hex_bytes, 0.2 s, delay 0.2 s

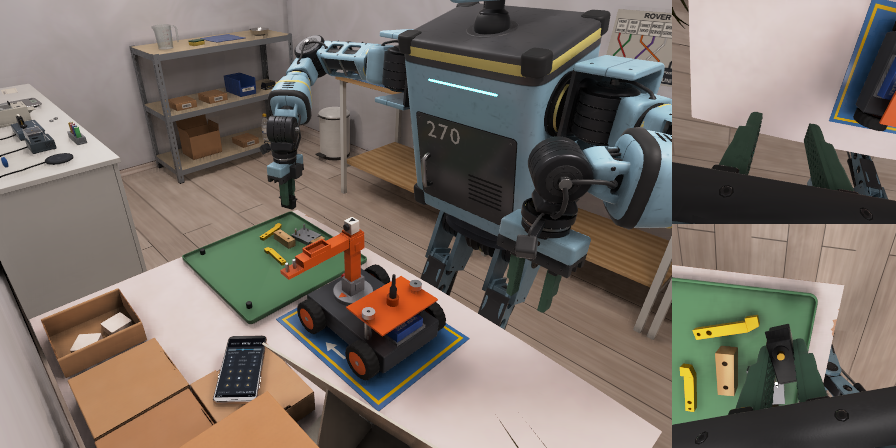R -148 630 1201, 0 100 1, 50 -1 87, 19. L 287 468 564, 0 100 0, -63 0 77, 42. Base. Camera 1517, -1 51 86, 100 2 0

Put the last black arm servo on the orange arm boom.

6885E36FF7E180065CFFF8008008008008008009DE800800800
